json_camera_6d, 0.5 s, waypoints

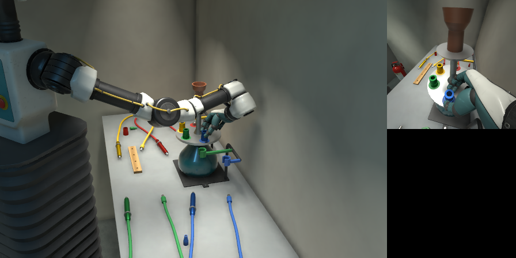R 48 14 1543, -55 78 29, -17 -44 88, 27, tips 15 26 124, 24 67 125, 7 68 126, -10 40 66, -21 39 60. Base. Camera 922, 1 -90 -44
{"arm": {"position": [0.048, 0.014, 1.543], "rotation": [-0.818, -0.439, -0.372, -0.166, -0.439, 0.883], "gripper": 0.027, "thumb": [0.015, 0.026, 0.124], "index": [0.024, 0.067, 0.125], "middle": [0.007, 0.068, 0.126], "ring": [-0.010, 0.040, 0.066], "little": [-0.021, 0.039, 0.060]}, "base": [0.000, 0.000, 0.000]}

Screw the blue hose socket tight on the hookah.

{"arm": {"position": [0.048, 0.014, 1.542], "rotation": [-0.833, -0.479, -0.278, -0.047, -0.439, 0.897], "gripper": 0.017, "thumb": [0.015, 0.029, 0.124], "index": [0.024, 0.062, 0.125], "middle": [0.007, 0.062, 0.126], "ring": [-0.010, 0.040, 0.066], "little": [-0.021, 0.039, 0.059]}, "base": [0.000, 0.000, 0.000]}
